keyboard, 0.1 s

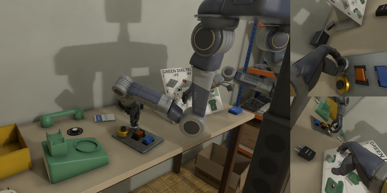R 264 376 975, -34 93 12, -93 -30 -23, 63, tips 14 7 125, 24 85 125, 6 86 126, -9 40 66, -21 39 59. L -32 436 845, 0 100 -1, -27 -1 -96, 22, tips 18 -28 124, 24 -64 124, 7 -65 125, -9 -40 58, -21 -40 53. Base. Camera 489, 2 34 94, 100 -5 0

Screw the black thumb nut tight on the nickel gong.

L> q11 middle 0 -1 0
